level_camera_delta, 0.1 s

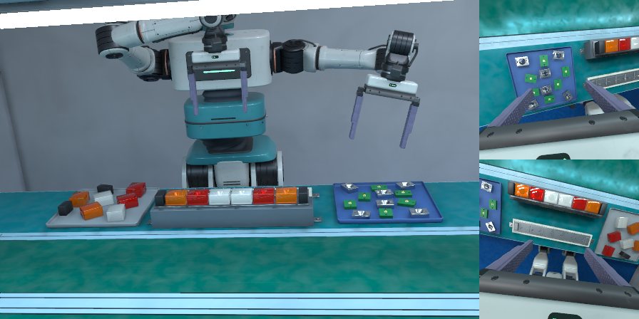R -81 373 1511, 0 100 0, -100 0 5, 128. L 344 463 1422, -23 97 -4, -97 -23 10, 128. Base. Camera 659, -2 33 94, 100 7 0

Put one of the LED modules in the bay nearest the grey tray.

R500500500 L490497487501504497500 B500500500
